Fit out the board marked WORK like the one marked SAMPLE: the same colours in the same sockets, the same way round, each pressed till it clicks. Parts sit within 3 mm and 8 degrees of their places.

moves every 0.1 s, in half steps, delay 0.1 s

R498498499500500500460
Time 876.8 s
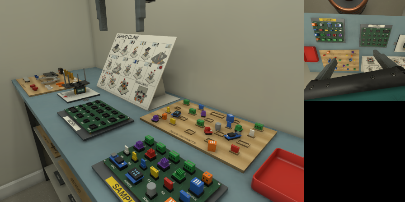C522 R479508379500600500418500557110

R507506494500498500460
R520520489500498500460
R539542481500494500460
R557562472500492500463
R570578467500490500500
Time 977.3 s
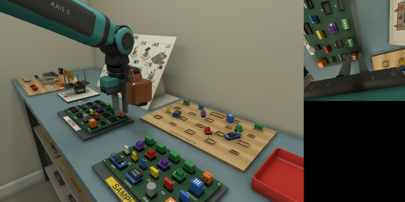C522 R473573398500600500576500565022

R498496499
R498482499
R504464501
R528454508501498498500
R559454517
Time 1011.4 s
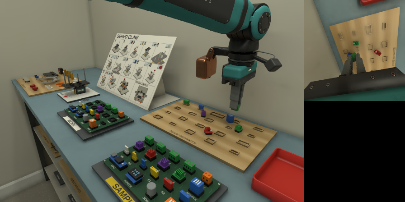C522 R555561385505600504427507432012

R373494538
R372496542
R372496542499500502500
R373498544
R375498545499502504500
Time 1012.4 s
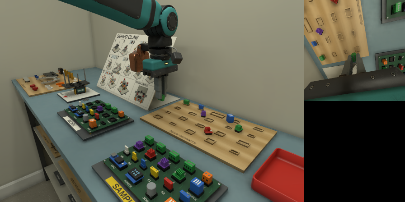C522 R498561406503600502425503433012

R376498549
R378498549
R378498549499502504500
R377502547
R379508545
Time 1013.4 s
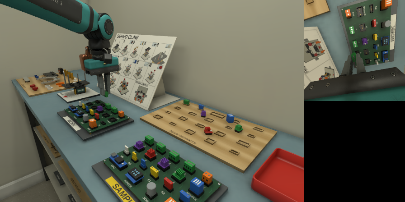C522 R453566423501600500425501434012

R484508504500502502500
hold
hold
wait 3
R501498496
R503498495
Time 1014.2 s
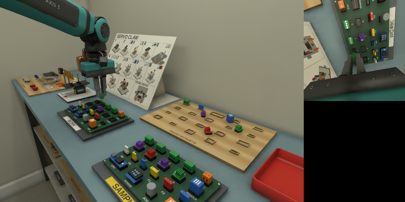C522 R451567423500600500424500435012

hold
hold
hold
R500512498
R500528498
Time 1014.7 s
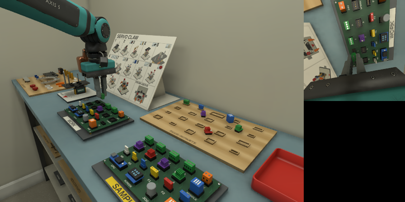C522 R451568423500600500424500435012

R500534498
R500530498
R500524498501500498500
R500524498
R500524498
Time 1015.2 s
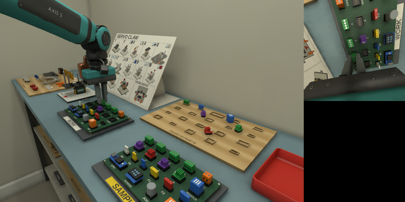C522 R451574423501600501424501435012

R500526498
R500526498
R500524498
R501510498
R501496498
R501492498
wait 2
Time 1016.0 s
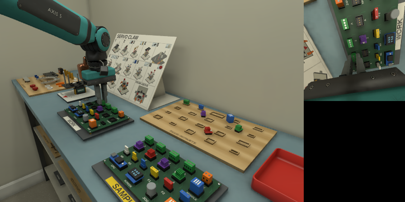C522 R451574423501600501424501435012

hold
R500492498500500500510
hold
hold
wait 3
R500488498
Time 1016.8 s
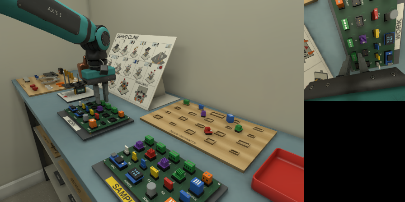C522 R451574423501600501424501435022

R500472498
R519460494500496500500
R550456486500488500500
R585462478500480500500
R613470472500474500500
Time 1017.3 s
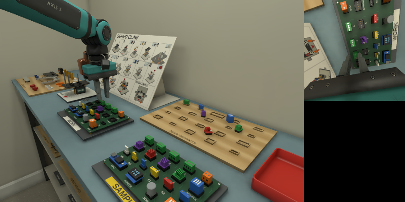C522 R456567422501600501427501432022

R626480467500472500500
R632488465500472500500
R632494465500472498500
R632496465500472498500
R634498467498470499500
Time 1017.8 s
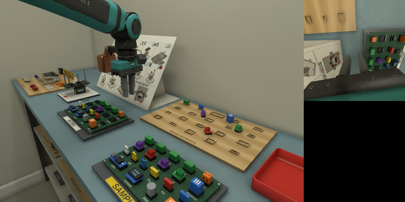C522 R486564415500600501445501417022

R634498467500470498500
R634498467500470498500
R632498467500472498500
R632500467498472499500
R632504469498472499500
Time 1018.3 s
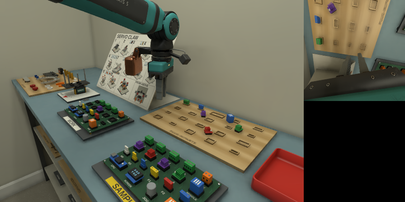C522 R516564408500600501465501407022

R629510470500472498500
R621516472500474498500
R601522476500478498500
R576526484500482498500
R549522491500488500500
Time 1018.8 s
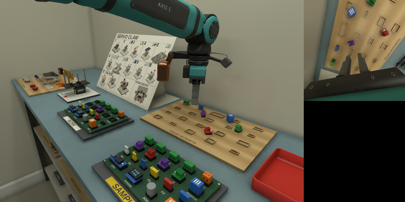C522 R539568403500600500481500402022

hold
hold
hold
R498496500500500498500
hold
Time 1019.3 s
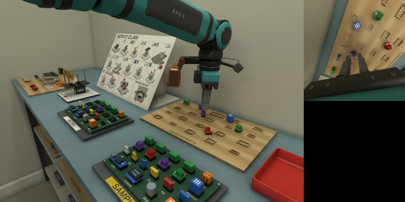C522 R544570402500600500485500401022

R498504500
R496518501
R496528501
R496528499
R498520499
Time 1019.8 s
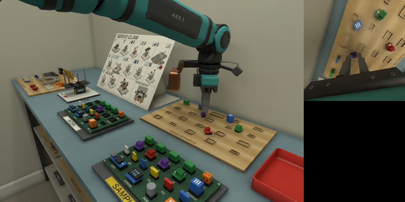C522 R544575402500600500485500401022

hold
hold
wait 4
R496496501
R494496501
hold
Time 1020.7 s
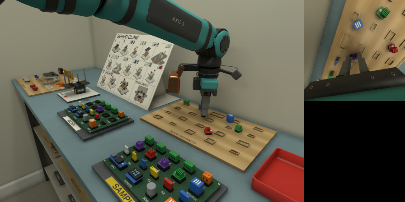C522 R544576402500600500485500401022

hold
hold
R498496499500500500478
hold
hold
R498498500
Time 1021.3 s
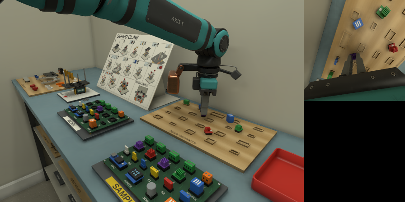C522 R543576402500600500485500401012

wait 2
R498492500
R498468499
R494440499500498500500
R466428506500492500500
R435434513500484500500
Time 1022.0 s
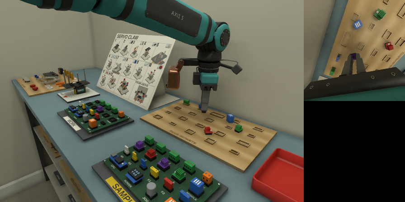C522 R542568402500600500487500401012

R400450521500476500500
R379464526500472500500
R367478529500468500500
R363486530500468500500
R363492528500468500500
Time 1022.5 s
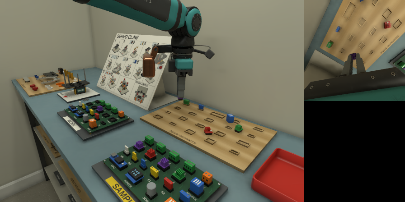C522 R517561408501600500508500400012

R363496528500470502500
R363498528500470502500
R363498530500470502500
R363498530500470502500
R363498530500468502500
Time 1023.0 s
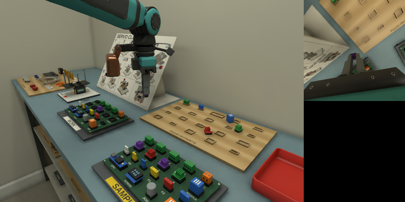C522 R487561415501600500530500405012

R363498528500468502500
R363498528500468500500
R365500527500470500500
R365504529500470502500
R373512527500472502500
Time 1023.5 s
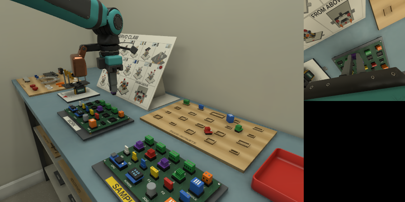C522 R458561421501600500552499415012

R385518525500472502500
R406522518500478502500
R431520514500484502500
R461514507500490502500
hold
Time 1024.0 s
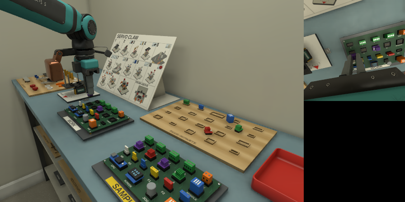C522 R438566425500600500565499424012

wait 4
R501498498
R503498497
hold
hold
hold
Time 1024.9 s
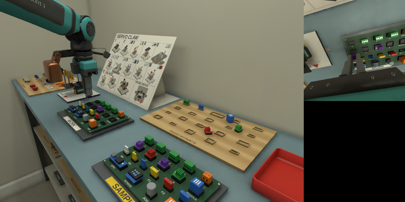C522 R438566425500600500565500424012

R499514496
R499528496
R500534498
R500530498
R500526498
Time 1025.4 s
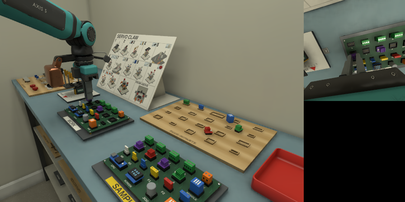C522 R438571425500600500565500424012

R500524498
R500522498
R501524498
R501526498
R501524498
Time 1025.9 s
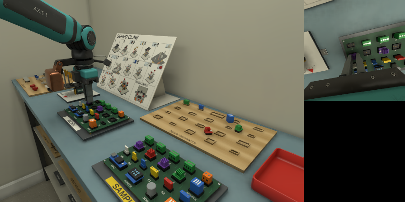C522 R438573425500600501565500424012

R501510498
R501494498
R500492498
R500490498
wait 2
R501490498500500500510
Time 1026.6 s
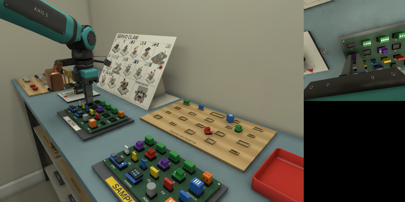C522 R438573425500600500565500424012

hold
hold
R500498498
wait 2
R500490498
R500480498
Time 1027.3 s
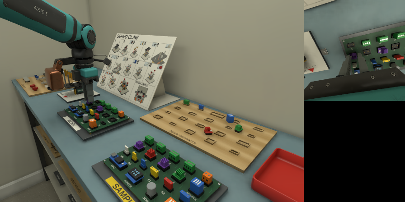C522 R438572425500600500565500424022

R517468492500506500500
R545462481500518500500
R577464468500532500500
R599472459500540500500
R612480453500544500500
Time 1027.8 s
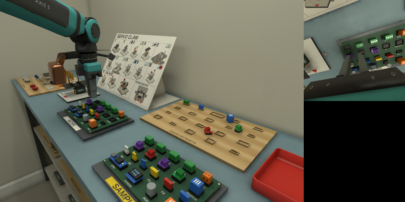C522 R447566422500600500556500417022

R618488452500544500500
R620492452500546498500
R620496452500546498500
R620498452500546498500
R620498452500546498500
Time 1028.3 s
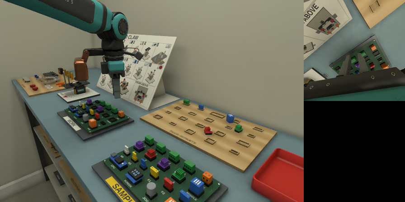C522 R475564411499600500521500402022

R620498452500546498500
R618498452500546498500
R618500452500546498500
R618498452500546498500
R620498452500546498500
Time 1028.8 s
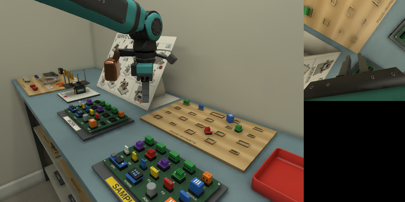C522 R499564402500600500489500401022

R620498452500546498500
R618498452500546498500
R618498452500546498500
R618498452500544498500
R618500452500544498500
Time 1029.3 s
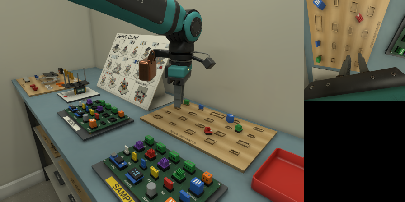C522 R525564391500600500456500410022

R619502454500546498500
R617506454500546498500
R613510455500544498500
R605516457500542500500
R588520463500536500500
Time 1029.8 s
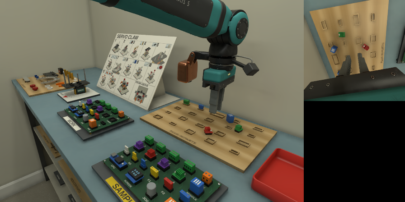C522 R553566381500600500426500433022

R567524472500528498500
R543518482500518498500
R521510491500510498500
hold
hold
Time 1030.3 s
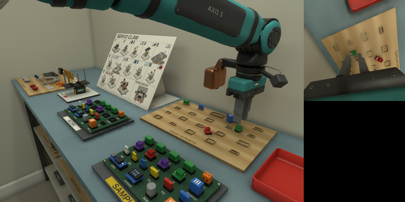C522 R563570377500600500417500444022

hold
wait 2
R496496501
R494496501
hold
hold
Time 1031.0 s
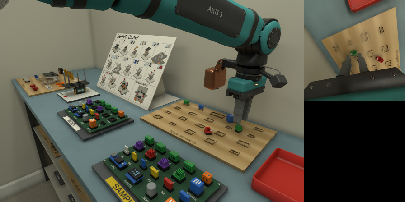C522 R563570377500600500417500444022

hold
R498512500
R498524500
R498532500
R498524499
R496514499
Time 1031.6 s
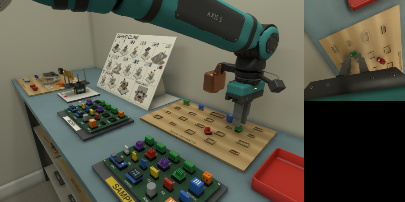C522 R563574377500600500417500444022

hold
hold
hold
R498496500500500500478
hold
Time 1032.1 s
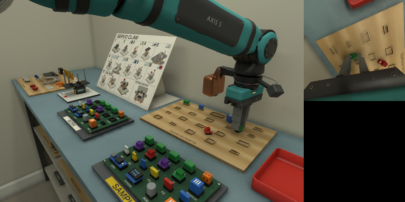C522 R563576377500600500417500444016

hold
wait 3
R498492499
R498468499
R494442499500498500500
R468428505500484500500
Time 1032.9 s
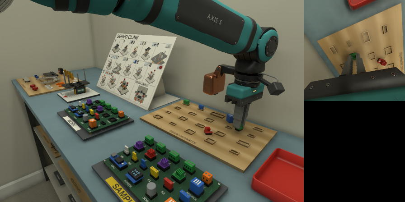C522 R563572377500600500417500444012

R437432513500468500500
R402448521500452498500
R381464526500444500500
R369478528500440500500
R365486529500440502500
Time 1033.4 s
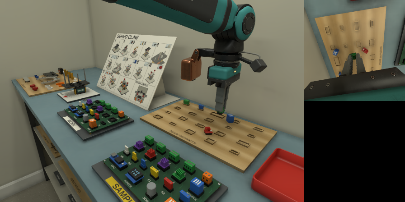C522 R543562381501600500441500419012

R365492529500440502500
R363496530500440502500
R365498529500438500500
R363498530500438500500
R365498529500438500500
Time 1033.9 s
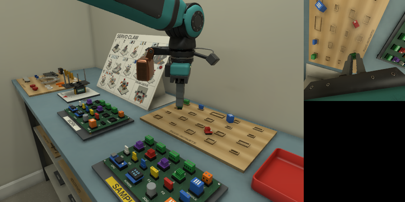C522 R514561388501600500483500401012

R365498529499440502500
R365498529499440502500
R365498529500440502500
R365500527500440502500
R365504527500440502500
